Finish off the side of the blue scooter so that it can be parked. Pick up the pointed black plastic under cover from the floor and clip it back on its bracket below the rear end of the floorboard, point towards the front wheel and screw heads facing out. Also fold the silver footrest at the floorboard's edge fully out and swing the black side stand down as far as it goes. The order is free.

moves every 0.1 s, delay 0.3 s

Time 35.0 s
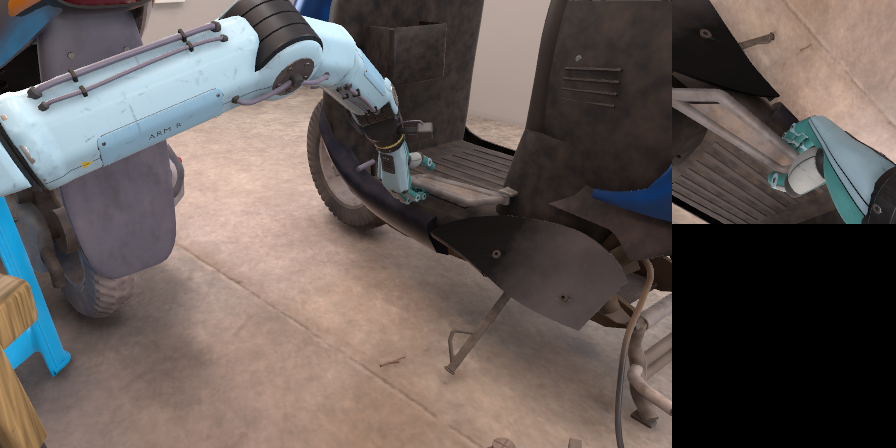C525 R550603534566538565473593473038t515520625i521573625m504573626r488574622l473576609e484522430

hold
hold
R500497501
hold
hold
R499498500
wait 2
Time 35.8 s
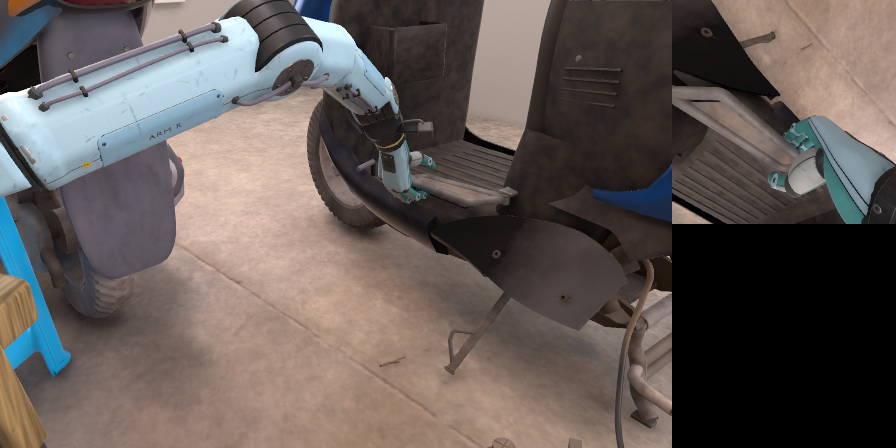C525 R550603534566538565473593473038t515520625i521573625m504573626r488574622l473576609e484522430

Rt500503500i500498500m500497500r500498500l500498500
Rt500506500i500495500m500494500r500495500l500495500
Rt500506500i500495500l500495500
Rt500506500i500495500m500494500r500495500l500495500
Rt500505500i500495500m500494500r500501500l500495500
Rt500505500i500495500m500494500r500501500l500495500
Rt500505500i500500499m500499500l500495500
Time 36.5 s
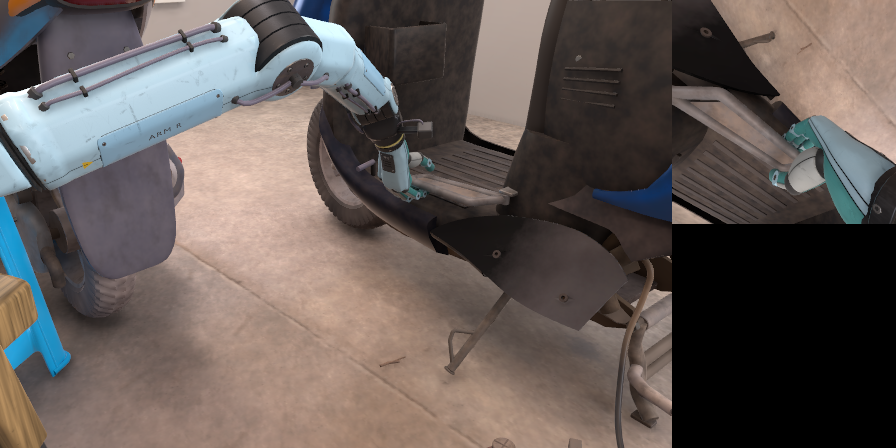C525 R550603534566538565473593473027t515526625i521569625m504568626r488571622l473571609e484522430

Rt500505500i500501500m500500499l500495500
Rt500505500l500495500
Rt500505500l500495500
Rt500505500l500495500
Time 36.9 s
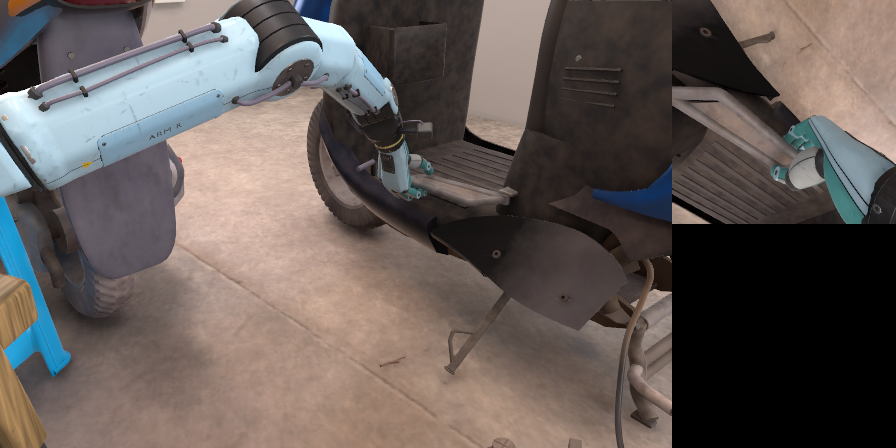C525 R550603534566538565473593473019t515532625i521567625m504565626r488571622l473565609e484522430

Rt500505499l500495500
Rt499505499l500495500
Rt500505498i500495499m500497499r500499500l500504500
Rt501513495i499490497m500495498r500497499
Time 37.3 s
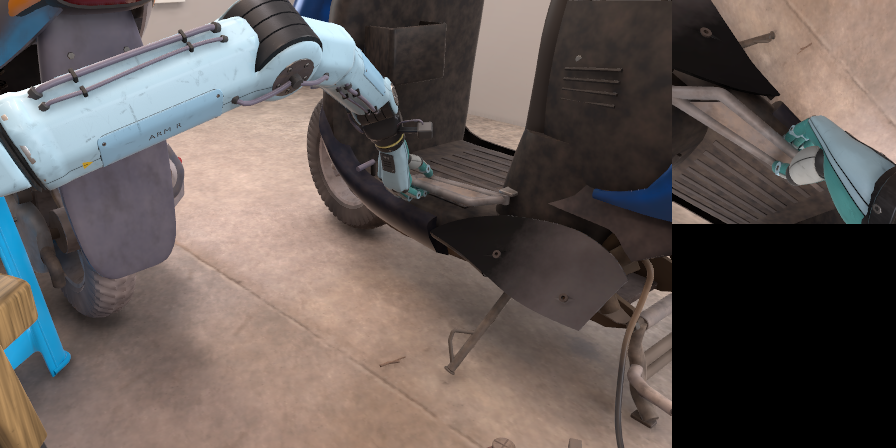C525 R550603534566538565473593474014t515539625i521568626m504566626r488571622l473558609e484522430

Rt503521491i499486496m500492497r500496499
R499498498t503522490i499486496
R495498494t503521490i500487496
R491498489
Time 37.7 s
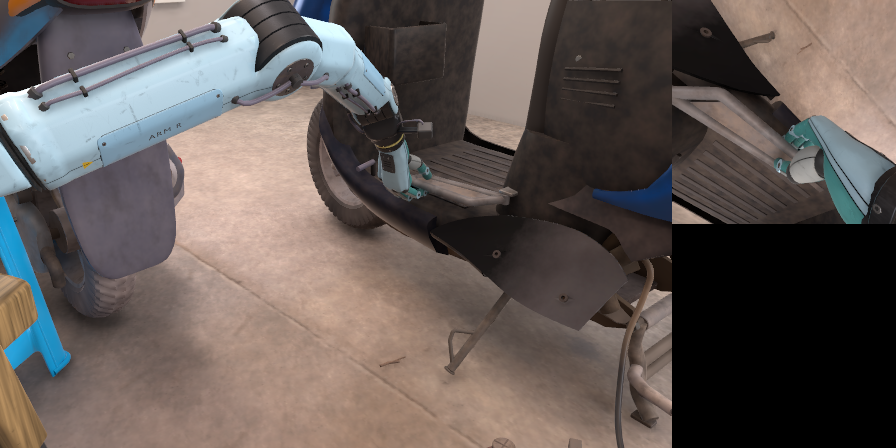C525 R550603534566538565473593474008t515542623i521566625m504565626r488571622l473561609e484522430

R485498480
R481498473m501492497r500496499
R478498465
R478498460
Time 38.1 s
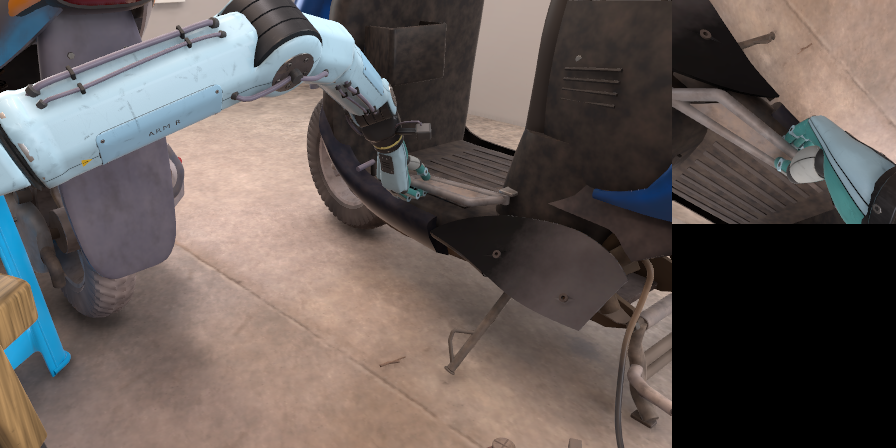C525 R548603532566537565474593474006t514544623i521565625m504565625r487570622l473562609e484518428

R481498457
R484498455
R488498454t507518492
R492498453
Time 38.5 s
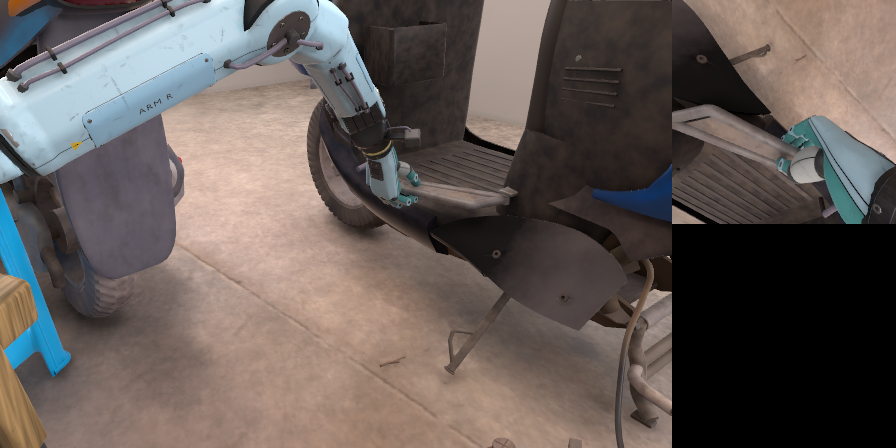C525 R542602521566536566474593474006t512545622i522566625m504565625r487570621l473562609e483505421

R496498453
R500498453
R505498453t508518492i498485496
R508498454
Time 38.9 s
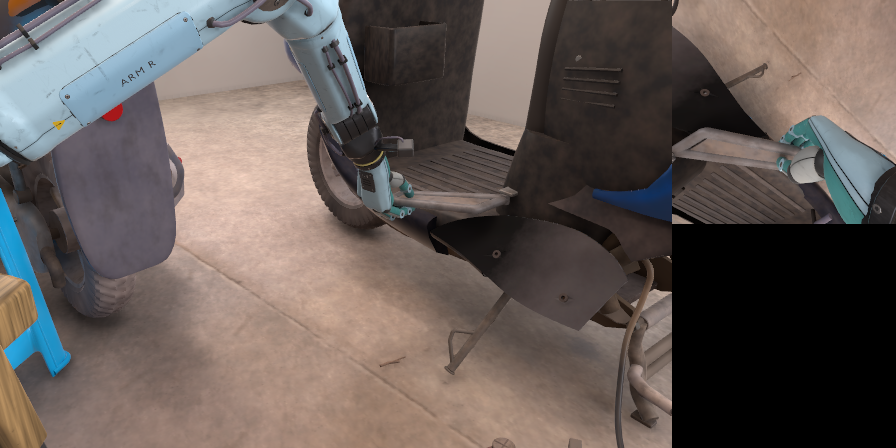C525 R538602506566536566474593474006t512545622i522567625m504565625r487570621l473562609e480495414

R512498456
R514498459
R516498464t509517492i500484495
R516498469
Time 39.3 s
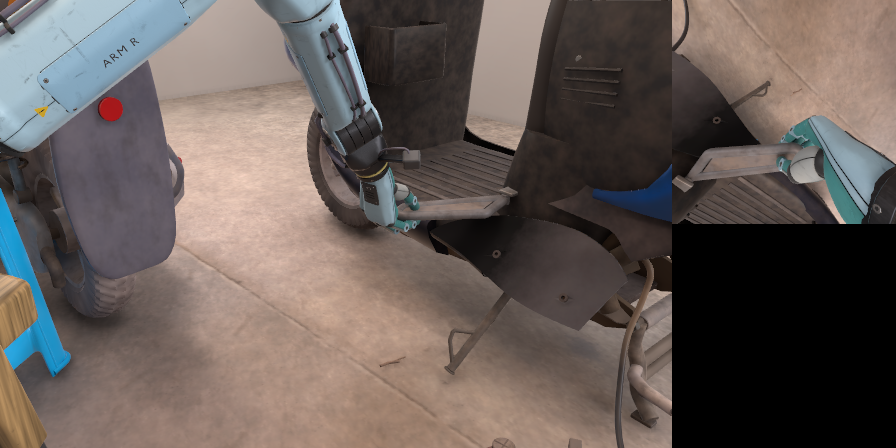C525 R540602491566537566474593474006t513545622i521567626m504565625r487569621l473562609e480489406

R515498474
R513498479
R508498487
hold
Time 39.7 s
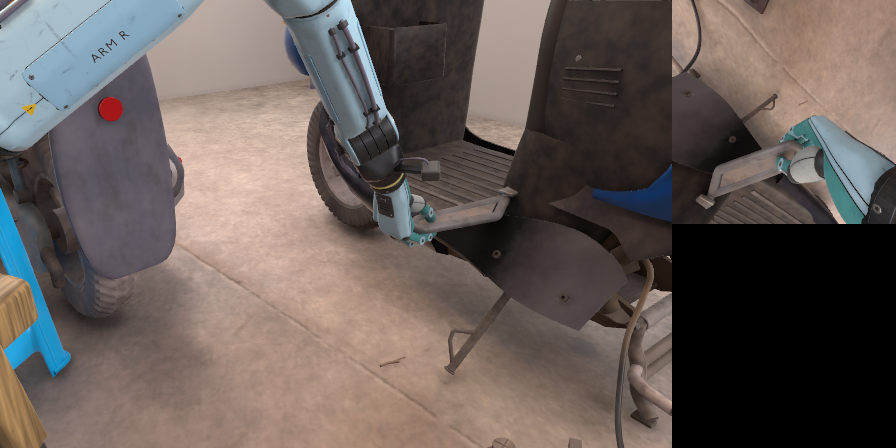C525 R546602479566537566474593474006t514545622i522567626m504565625r487569621l473562609e482488399

hold
hold
R500498500500500500500
hold
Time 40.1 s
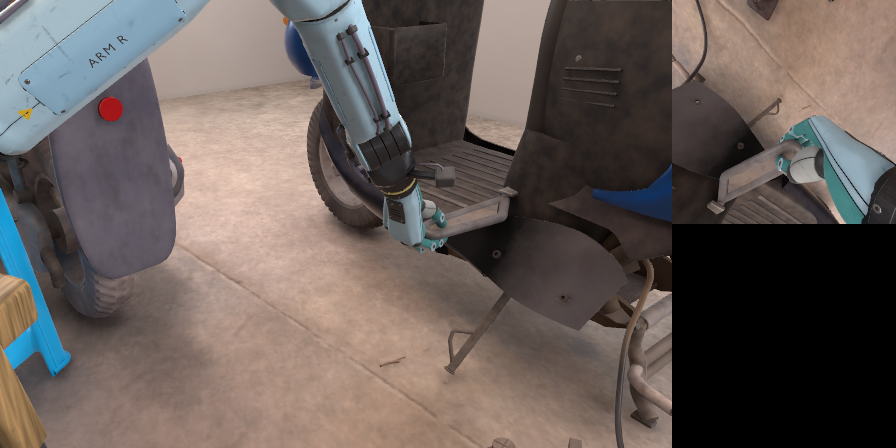C525 R548602476565537566474593474006t514545622i522567626m504565625r487569621l473562609e483489396

hold
R500498499
R500498500500500500500
hold
hold
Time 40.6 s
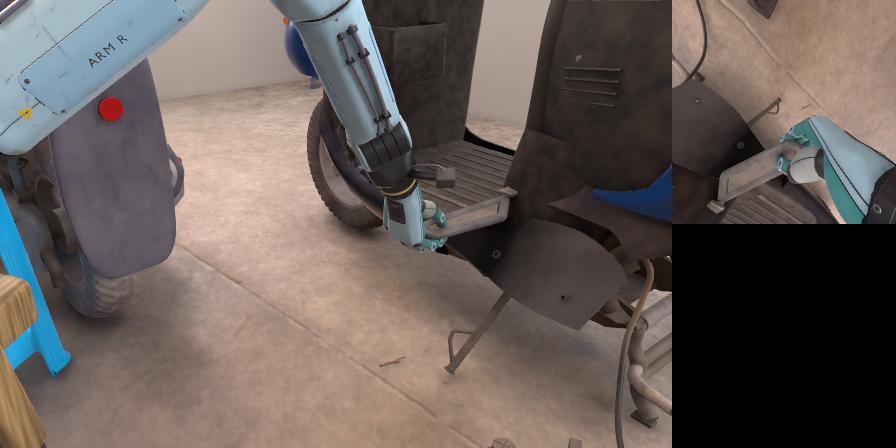C525 R548602476565536567474593475006t515545622i522567626m504565625r487569621l473562609e483488396

hold
Rt507515494i498485495
Rt503507497i499493498m500496498r500499500
Rt500499500i501500500m500501500r500501500
Ri501501500l500501500
Rr500501500
Rt500499500i499500500m500501500r500501500l500502500
